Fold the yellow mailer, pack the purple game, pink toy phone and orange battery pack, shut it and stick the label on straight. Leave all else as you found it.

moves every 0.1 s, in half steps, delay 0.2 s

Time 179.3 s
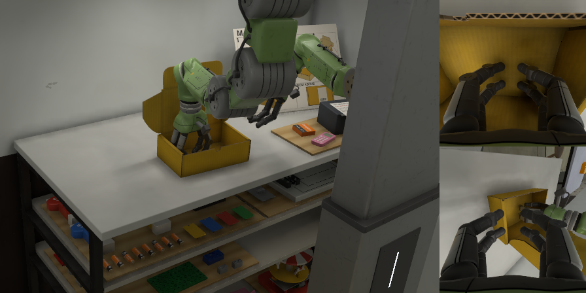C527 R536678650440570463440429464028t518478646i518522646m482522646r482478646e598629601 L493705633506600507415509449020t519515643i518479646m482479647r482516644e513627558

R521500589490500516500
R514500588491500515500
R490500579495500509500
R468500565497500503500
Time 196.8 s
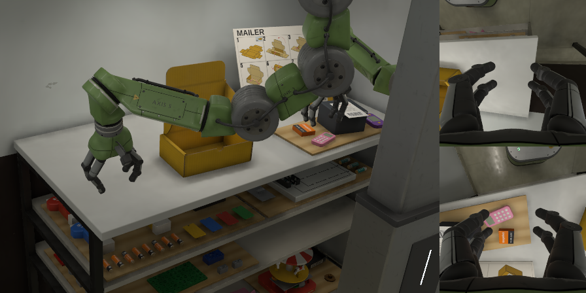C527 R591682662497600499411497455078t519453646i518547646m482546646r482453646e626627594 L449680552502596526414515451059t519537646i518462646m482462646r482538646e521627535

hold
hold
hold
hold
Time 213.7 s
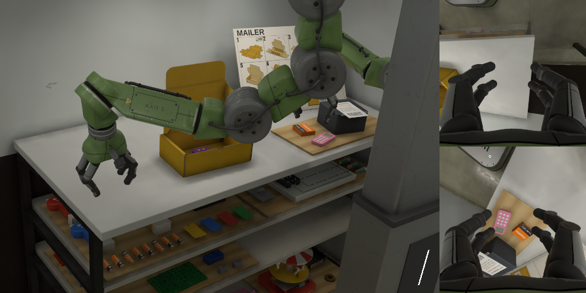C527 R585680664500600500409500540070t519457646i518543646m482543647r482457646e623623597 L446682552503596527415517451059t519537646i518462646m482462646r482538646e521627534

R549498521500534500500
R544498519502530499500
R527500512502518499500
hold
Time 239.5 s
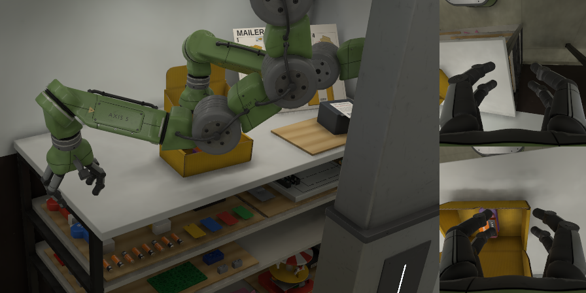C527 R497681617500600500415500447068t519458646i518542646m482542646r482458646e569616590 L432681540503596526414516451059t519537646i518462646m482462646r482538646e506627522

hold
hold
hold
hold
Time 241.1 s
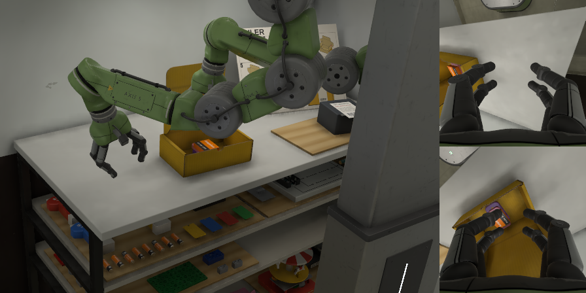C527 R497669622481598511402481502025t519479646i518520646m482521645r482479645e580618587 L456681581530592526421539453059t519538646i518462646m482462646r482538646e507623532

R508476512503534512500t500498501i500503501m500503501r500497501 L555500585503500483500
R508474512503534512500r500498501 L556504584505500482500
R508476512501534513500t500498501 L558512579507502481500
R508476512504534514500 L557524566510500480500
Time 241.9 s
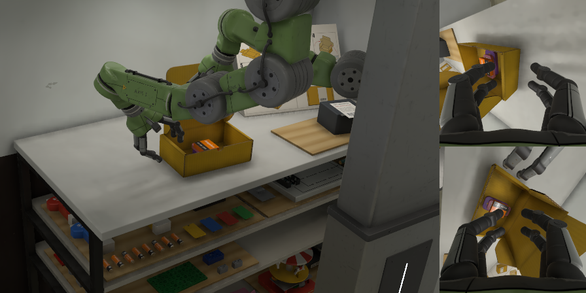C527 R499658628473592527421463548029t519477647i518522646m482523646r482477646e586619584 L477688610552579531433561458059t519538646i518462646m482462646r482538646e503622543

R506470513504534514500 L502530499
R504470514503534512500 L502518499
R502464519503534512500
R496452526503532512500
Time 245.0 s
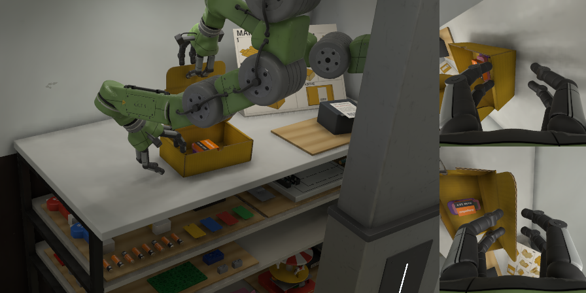C527 R489645651474587542455450574029t519477647i518522646m482523646r482477646e573610592 L477696610553578533433562459064t519538646i518457646m482457646r482538646e502625544

Li500509501m500509500
Rt500505500i500496500m500496500r500505500 L509512500i500510501m500510500
L508516498m500511500
Rt500505500i500496500m500496500 L506516499i500511500
Rt500505500i500496500m500496500r500505500 Li500512500m500512500
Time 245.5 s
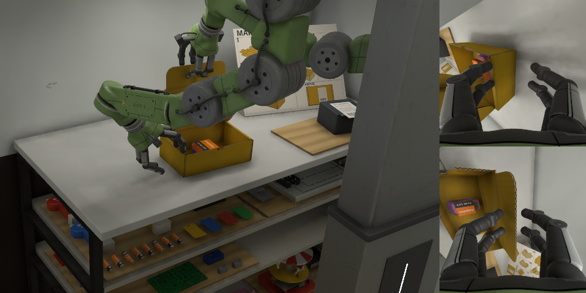C527 R489645651474587542455450574025t519480647i518521646m482521646r482479646e573610593 L477695610553578533433563460064t519537646i518458646m482458646r482538646e501625544

Rt500505500i500496500m500496500r500505500 Li500513500m500513500
Rt500505500i500496500m500496500r500505500 Li500513500
Rt500505500i500496500m500496500r500505500 Li500514500m500514500
Rt500505500i500496500m500496500r500505500 Li500515500m500515500
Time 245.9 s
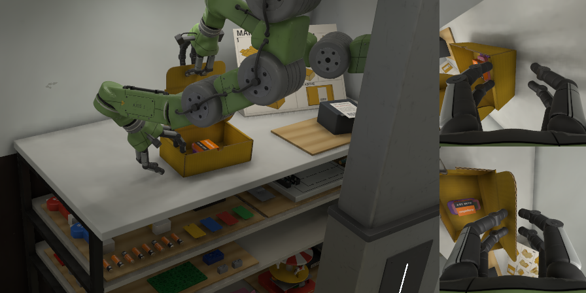C527 R489645651474587542455450574013t519487647i518516646m482516646r482486646e573610593 L477695610553578533433563460063t519537646i518458646m482458646r482538646e501624544

Rt500505500i500495500m500496500r500505500 L508514498i500515500m500515500
Rt500505500i500495500m500496500r500505500 Li500516499m500516499
Rt500501500i500495500m500495500r500505500 Lm500515499
Rt500502499i500498499m500499499r500501499 Lm500516499
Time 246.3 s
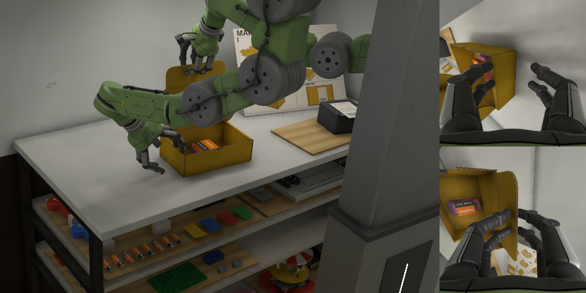C527 R490645651474587542455450574005t519491647i518512647m482512647r482490647e573610593 L477695610553578533433563460062t519537646i518459647m482460647r482538646e501625544

Rt500509496i500489495m500489495r500510495 L506514499i500516499
Rt500516492i500480489m500481490r500520489
Rt500519490i500474486m500475487r500525486 Lm500516499
Li500516499
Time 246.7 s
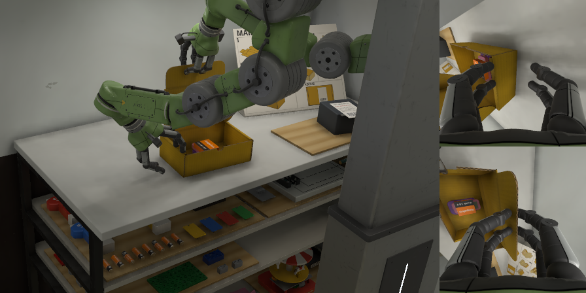C527 R490645651474587542455450574001t519493647i518510646m482510646r482492646e573610593 L477695610553578533433563460061t519537646i518461647m482461647r482538646e501624544

Ri500476487
hold
hold
L505516497
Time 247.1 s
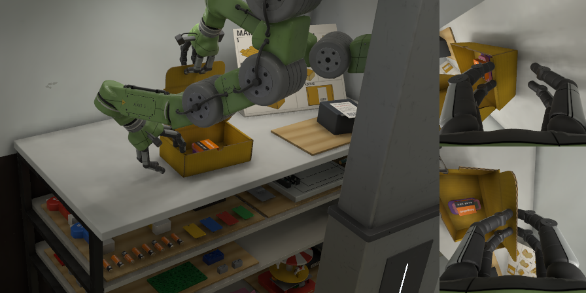C527 R490645651474587542454451574000t519494646i518509646m482509646r482493646e573610593 L477695610553578533433563460060t519537646i518461647m482462647r482538646e501624544

R505498496
R512498483503500503500
R517498475509500505500
R516500473515500509500e535536471 L505514497e506502499
R517502475517500512500 Le506504499
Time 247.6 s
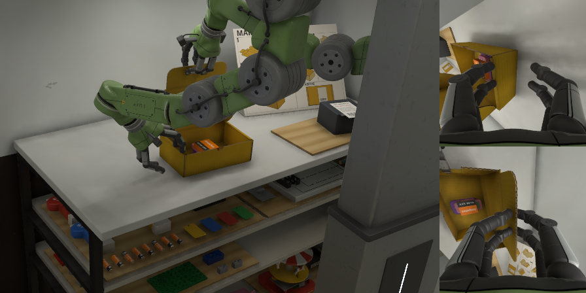C527 R492645647472584545455447572000t519494646i518509646m482508645r482493646e577613590 L477695610553578533433563460060t519537646i518462647m482462647r482538646e501624544

R518502476517500512500 Lm500515498
R517504475521500512500
R518508472527500516500
R518508472527500516500
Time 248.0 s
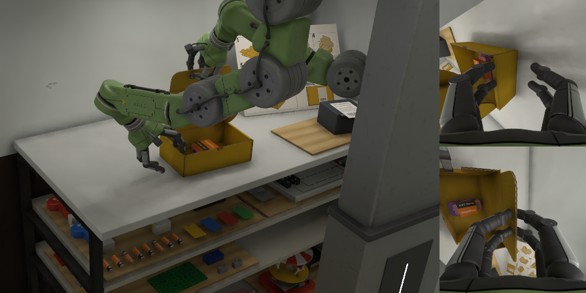C527 R495646642466576555460435565000t519494646i518509646m482508645r482493646e586621583 L477695611553578533433563460059t519537646i518462647m482462647r482538646e501624544

R514506478522498514500
R510504484519498513500
R509504485519500513500 Li500515498
R509506487519500513500
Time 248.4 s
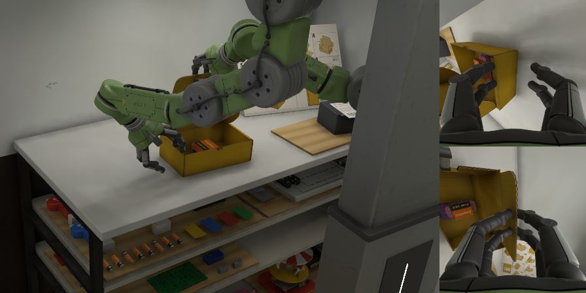C527 R498647637458560568468420551000t519494646i518509646m482509646r482493646e596626578 L477695611553578533433563460059t519537646i518462647m482462647r482538646e501624544

R510506489522500514500 L506518495i500514498
R509506487524500513500 Lm500514498
R509508487524498513500
R510510489525498515500
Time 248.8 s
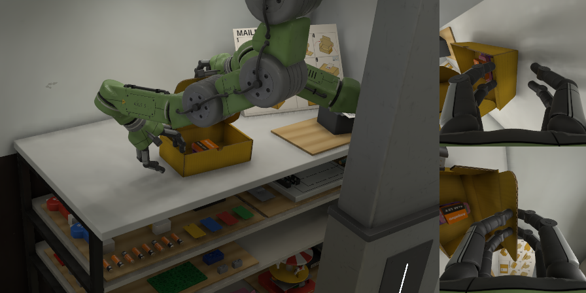C527 R499648635454548575475412541000t519494646i518509646m482509646r482493646e603630576 L477695611553578534433563460059t519537646i518462646m482462646r482538646e502624544

R509514487526500519500 L505516496i500514499m500513499
R511518486522498514500
R509518487512498508500 L506518495
R506520493 L506518495
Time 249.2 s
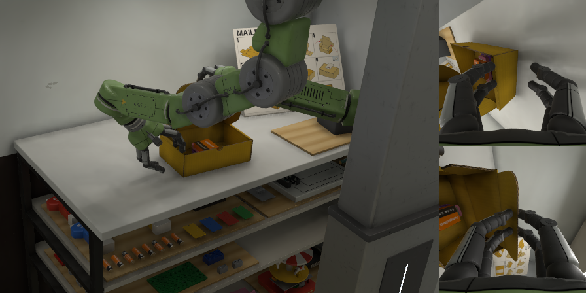C527 R501651632449529581485404525000t519494646i518510646m482510646r482493646e609633574 L477695611553578533433563460059t519537646i518462646m482462646r482538646e501624544

R504524498
R501530502
R498534505 L505520496496500502500
R494532511
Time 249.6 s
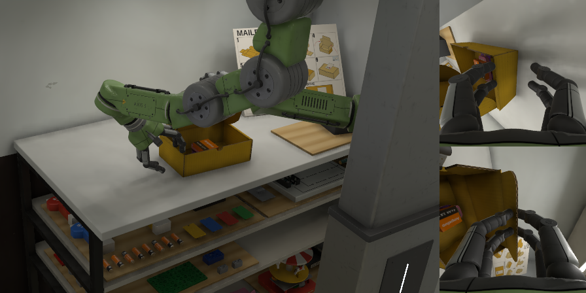C527 R502653631449527582486404523000t519495646i518509646m482509646r482495645e610634574 L477695610553578534433563460059t519537646i518462646m482463646r482538646e501624544

R491528515
R490528518
R490526520 Li500513499
R492522517i500479489m500480490 Lm500512499
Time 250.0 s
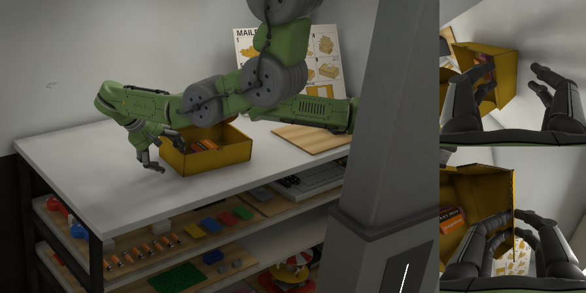C527 R500658633449526582487404523000t519494646i518507644m482507644r482494646e609635574 L477695610553577534434563460059t519537646i518462646m482462646r482538646e501625544

hold
hold
hold
R499516503496500495500t500509496i500489496m500490496r500512494
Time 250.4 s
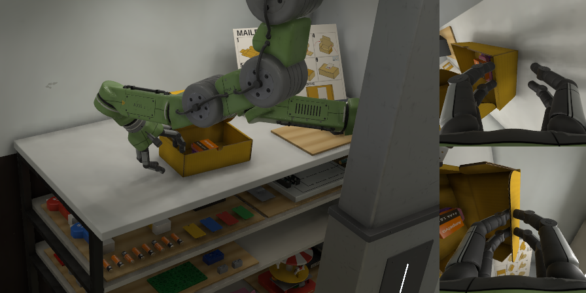C527 R499659635449526582487404523000t519494646i518507644m482507644r482494646e607635575 L477695610553577534434563460060t519537646i518462646m482462646r482538646e501625544

R501522502t500501500i500499500m500499500r500501500
R499528503490500493500t500499500i500501500m500501500r500499500
R498534505487500491500t500499499i500501500m500502500r500499499
R498536505482500489500t500499499i500501500m500501500r500499499
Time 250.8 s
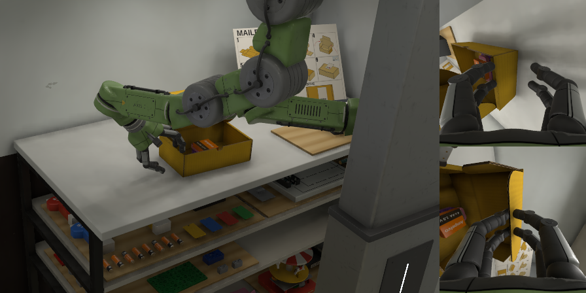C527 R500662634449530581485404525001t519492647i518509645m482509645r482492647e607635575 L477695610553577534434563460060t519537646i518462646m482462646r482538646e501625544

R498538505478500486500t500499499i500500499m500500499r500499499
R498538505477500484500t500491499i500506500m500506500r500492499
R500534504475500483500t500485498i500513500m500513500r500485498
R499526503475500483500t500481499i500521500m500522500r500481500
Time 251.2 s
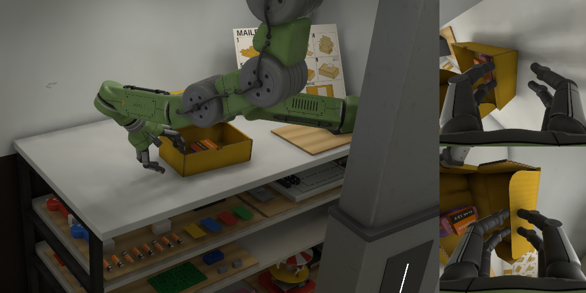C527 R499668635452544576477410537013t519487647i518516646m482516645r482488646e605634575 L477695610553577534434563460060t519537646i518462646m482462646r482538646e501625544

R499518503478500486500t500489500i500520500m500521500r500487501
R500512500479500488500i500514499m500516499
R504504498481500487500r500498500
R508486490479500488500i500502500m500504500
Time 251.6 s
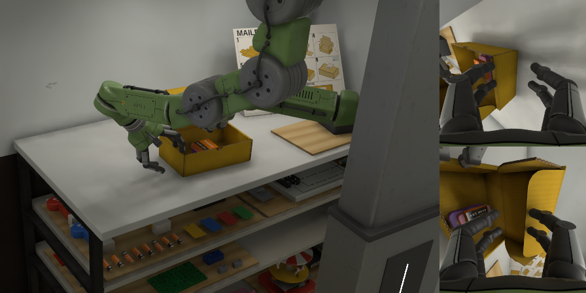C527 R500672634457560568469420551054t519470646i518540646m482539646r482471647e601632576 L477695610553577534434563460060t519537646i518462646m482462646r482538646e501625544

R513468481476500487500i500498500m500500501 Li500514500m500512500
R513450481475500483500i500495501m500497501
R509438485471500480500i500493501m500495501
R503428492471500480500i500493501m500493501 Lm500513499
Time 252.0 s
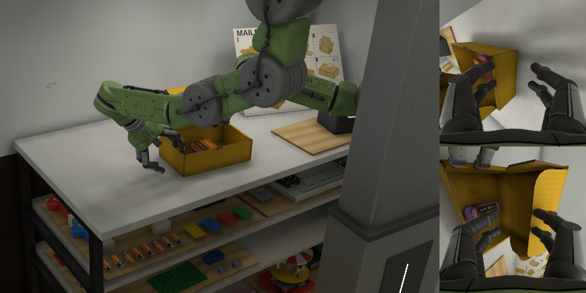C527 R502666630464574557461433563055t519470646i518542646m482542646r482470646e599628577 L477695610553577534434563460060t519537646i518461647m482461647r482538646e501625544

R501424497472502482500i500493500m500493500
R495434509472502482500m500493500
R490452518472500482500i500497500m500494500 Li500515499
R493472514482500489500i500497500
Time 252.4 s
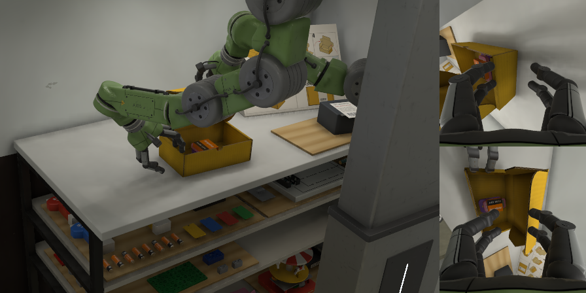C527 R503651629474588540454452575048t519470646i518534646m482534646r482470646e589619582 L477695610553577534434563460060t519537646i518461647m482461647r482538646e501624544

Ri500497500
Li500515498
hold
L507516497
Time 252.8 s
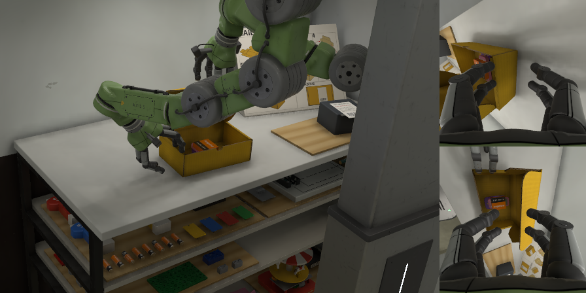C527 R502648630479592533451461578045t519470646i518531646m482530646r482470646e584615585 L477695610553577534434564460060t519537646i518462647m482461647r482538646e501625544

hold
R496502502
hold
R498502501
hold
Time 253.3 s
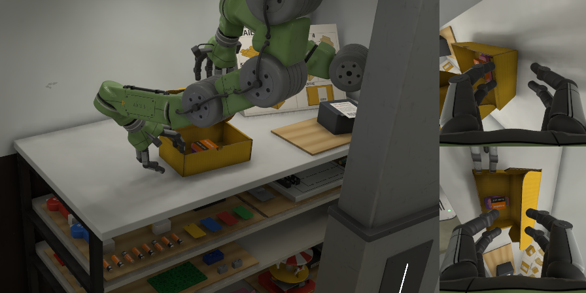C527 R502648631479592533451461578044t519470646i518530646m482530646r482470646e584615585 L477695611553577534434563460059t519537646i518462647m482462647r482538646e501625544

hold
hold
R485492525496500495500
R471484546490500493500
R461478558488500492500
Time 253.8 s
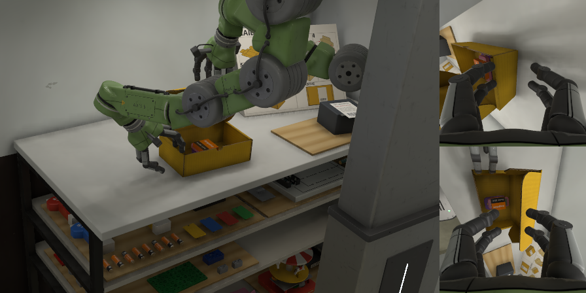C527 R501648632480593532451462579044t519470646i518530646m482530646r482470646e581614586 L477695611553577534434563460059t519537646i518462647m482462647r482538646e501625544

R461482560488500492500 L506518495
R471498546491498495500
R487522524
R510550484498500501500
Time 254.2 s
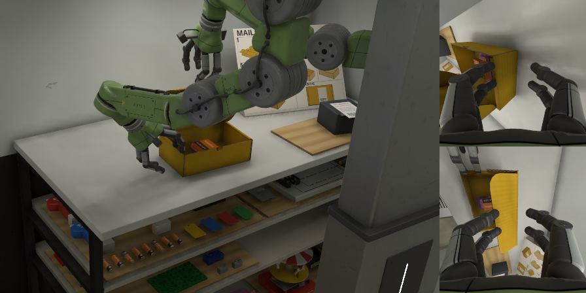C527 R493645644485596524449472581044t519470646i518530646m482530646r482470646e569605596 L477695611553577534434563460060t519537646i518462647m482462646r482538646e501625544

R528568456
R531568453
R526560461
R521558468 L507518497m500513498
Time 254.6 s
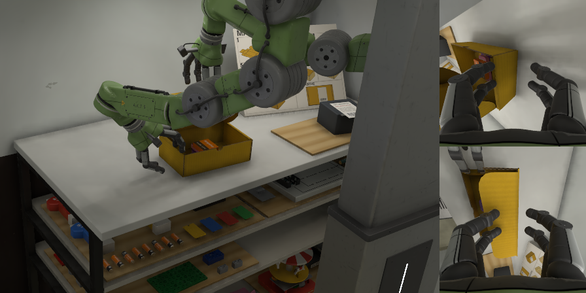C527 R497657638485596523449473582044t519470646i518530646m482530646r482471646e575611592 L477695610553577534434563460060t519537646i518462646m482462647r482538646e501625544

R516560473r500498501 L507520497
R514560478r500498501
R514556483m500499500r500498501 Lm500513499
R509548487
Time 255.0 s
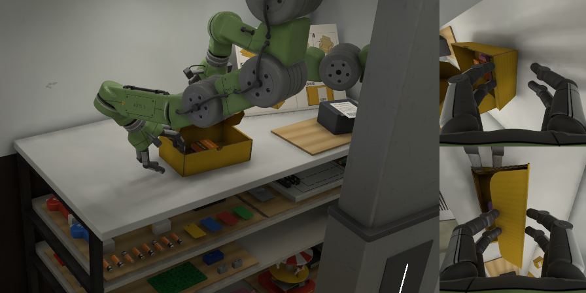C527 R501670631485596523449473582045t519470646i518531646m482531647r482470646e580617588 L477695611553577534434564460060t519537646i518462646m482462646r482538646e501625544

R507542490 L506518495
R506536493503500503500m500498500r500502500
R507534492509500505500t500506499i500494499m500493499r500508498
R509534487515500509500t500508499i500492499m500491499r500511498
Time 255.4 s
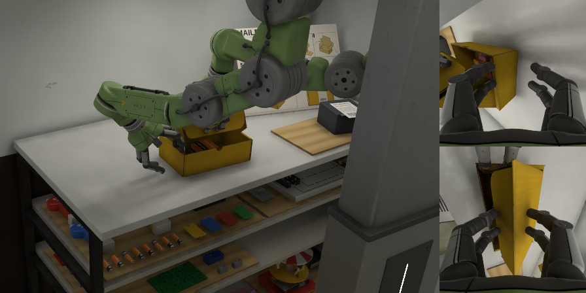C527 R502677629484596524449471581047t519468647i518531646m482531646r482467647e583621586 L477695611553577534434563460060t519537646i518462646m482462646r482538646e501625544

R510532484518500511500 Lm500514500
R512526483518498511500m500493499 Li500515499
R512520483515498509500i500493499
R515516480506500504500t500501499i500494499m500493498r500503499
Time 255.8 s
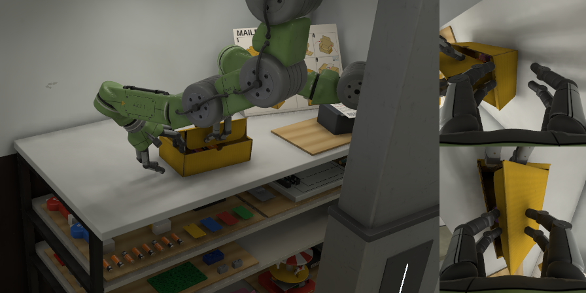C527 R504682627477590536452457577041t519473646i518530646m482529647r482473646e591626581 L477695611553577534434564460060t519537646i518462646m482461646r482538646e501625544

R517512475497500499500t500500499i500496499m500495499r500501499
R516514477t500498500i500498500m500498500r500499500
R513520481t500496501i500503501m500503501r500496501
R509526485m500503501r500496501
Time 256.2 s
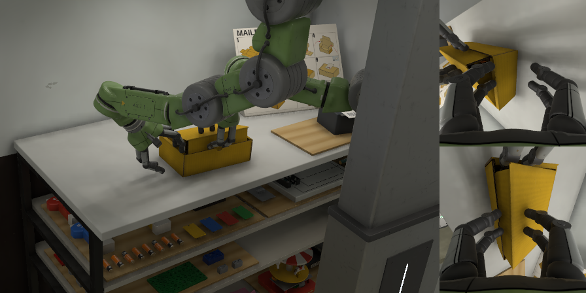C527 R507686621476590537452455576039t519473646i518528646m482528646r482474646e596627579 L477695610553577535434564460060t519537646i518462647m482461647r482538646e501625544

R506528489i500502500m500502500
R504524494
R503520497r500499500
R502512499i500498500m500498500 Lm500515499
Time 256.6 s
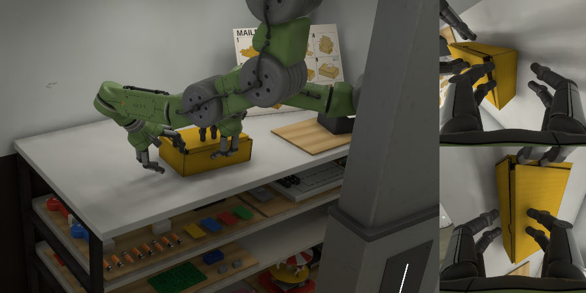C527 R509691619476590537452456576046t519470647i518533647m482533647r482471646e598629578 L477695610553577535434564460060t519537646i518462647m482462647r482538646e501625544

R500506500i500497500m500497500 Li500516498
Ri500496500
Rm500496499
R500498500t500497500i500499499m500500499r500496500 L507516497
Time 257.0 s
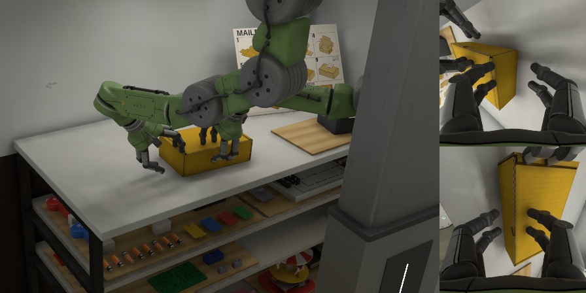C527 R509692619476590537452456576046t519470647i518532647m482532647r482470646e598629578 L477695611553577535434564460060t519537646i518462647m482462647r482538646e501625544

R500474500t500492500i500505499m500506499r500492500 L507504497
R499446503i500507499 L507488497
R498426501i500506500m500506500 L505468496
R502422499 L498448496497500503500i500508499m500508499
R502426499 L483426492496500506500i500496500m500495500
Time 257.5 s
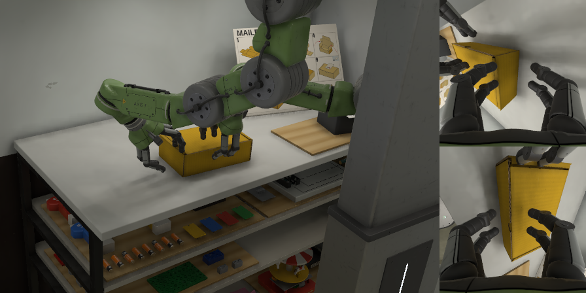C527 R508684620476590537452456576057t519463647i518536646m482536646r482464646e599627578 L477693610553578533434562459050t519537646i518471646m482471646r482538646e503624543

R504440498 L466418487493500510500i500488501m500489501
R502466499 L454424486492500510500i500488501m500488500
R502490499 L455438488493500510500i500491501m500492500
L472464493496500506500m500496500
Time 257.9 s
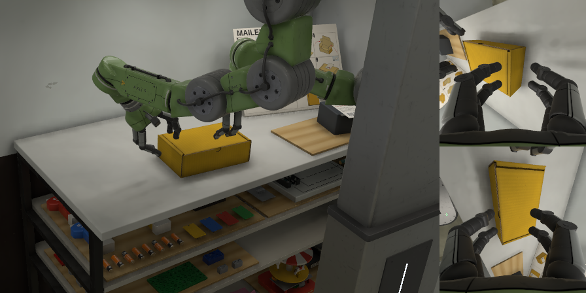C527 R509670619476590537452456576059t519462647i518538646m482538646r482463646e598624578 L470676608547583530430556456055t519538646i518467646m482466646r482538646e502618543

L492488497
R502500499 L502498499
hold
hold
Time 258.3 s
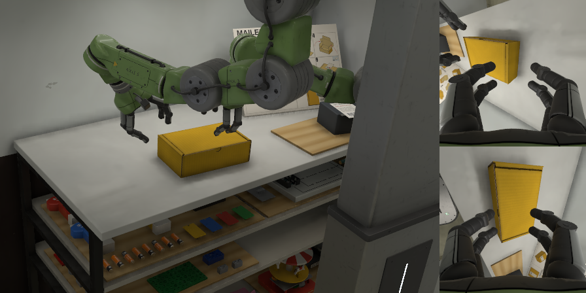C527 R508670619476590537452456576059t519462647i518538646m482538646r482463646e598624578 L466671607545584529429554455059t519538646i518462646m482462646r482538646e500615543

hold
R504498498
R505498497
hold
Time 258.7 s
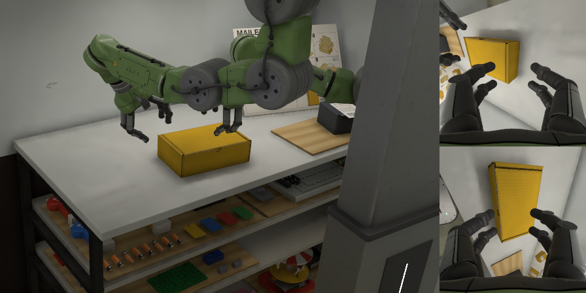C527 R508670619476590537452456576059t519462647i518538646m482538646r482463646e598624578 L466671607545584529429554455059t519538646i518462646m482462646r482538646e500615543

hold
hold
B497503500
B487511499
B477519498
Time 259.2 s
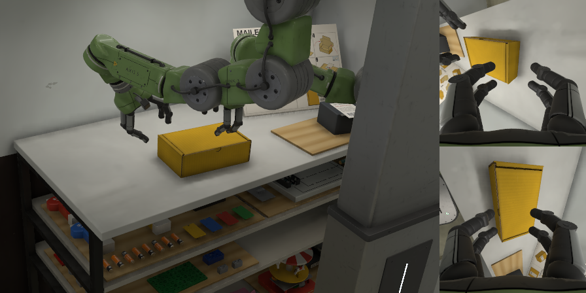C527 R509670619476590537452456576059t519462647i518538646m482538646r482463646e598624577 L466671607545585528429553455059t519538646i518462646m482462646r482538646e500615543

B473523498
B478519499
B489509500
hold
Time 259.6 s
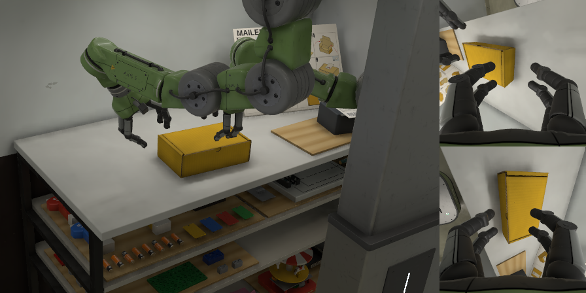C527 R507669605476590538452455576059t519462647i518538646m482538646r482463646e597624564 L465671593545584529428554455059t519538646i518462646m482462646r482538646e499615530

hold
hold
hold
hold
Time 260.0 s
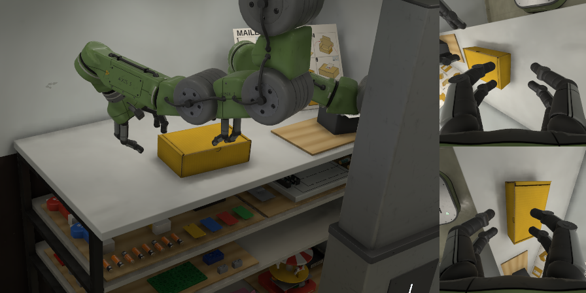C527 R507670606476590537452456576059t519462647i518538646m482538646r482463646e597624564 L465671594545585528428553455059t519538646i518462646m482462646r482538646e498615530

hold
hold
R501500502
hold
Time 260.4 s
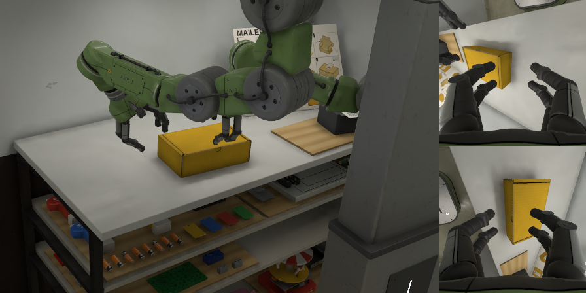C527 R507669605476590537452456576059t519462647i518538646m482538646r482463646e597624563 L465671593545584529428554455059t519538646i518462646m482462646r482538646e499615529

R507502510
R520502535492500497500
R535502566486502493500
R545502583483504492500
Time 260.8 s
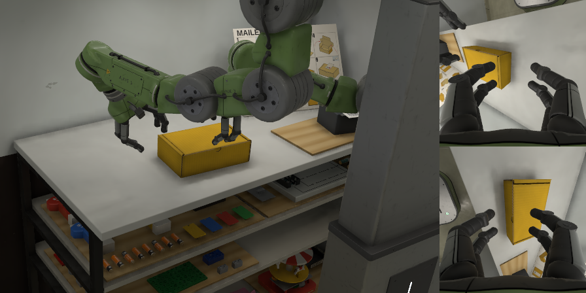C527 R509670609477591535452458577059t519462647i518538646m482538646r482463646e596623564 L465671594545584528428553455059t519538646i518462646m482462646r482538646e498615530

R549504592483504492500
R554506594483502492500 L502498499
R560506591486502493500
R566504586489504494500
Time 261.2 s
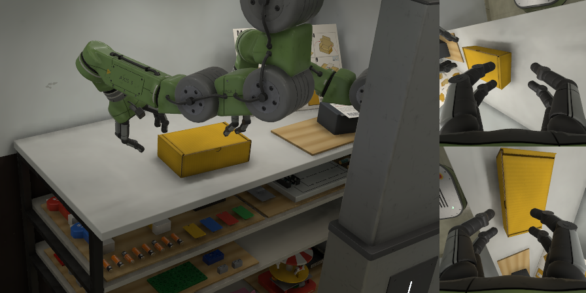C527 R517671625483595525452470582059t519462647i518538646m482538646r482463646e594621572 L465671593545584529428554455059t519538646i518462646m482462646r482538646e498615530

R572502579491504495500
R577500572497504497500
R582500568499504498500
R585500564500504500500
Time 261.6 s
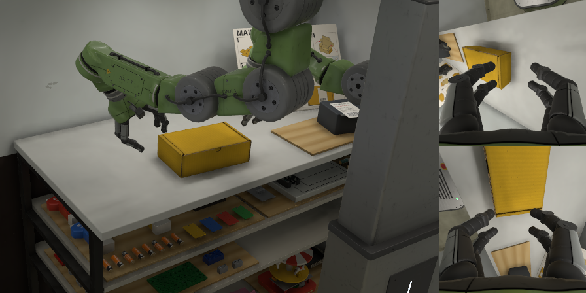C527 R532672644486598516453479586059t519462647i518538646m482538646r482463646e594620579 L465671594545584528428554455059t519538646i518462646m482462646r482538646e498615529

R588500561500504500500
R590500557503504501500
R592498552504504500500
R594498547507506501500
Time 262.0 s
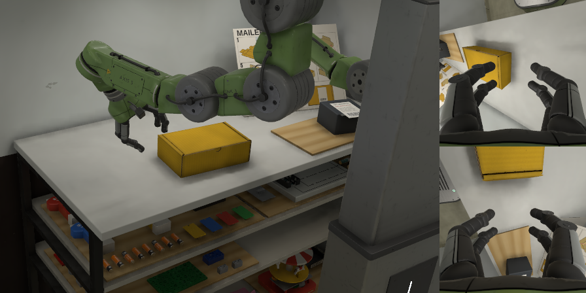C527 R551672658487598516455479587059t519462647i518538646m482538646r482463646e599620582 L465671593545584528428554455059t519538646i518462646m482462646r482538646e498615529

R599500543509506500500e527516501 Le498498501
R599500538510504502500
R600500535512504501500
R603498532512504503500
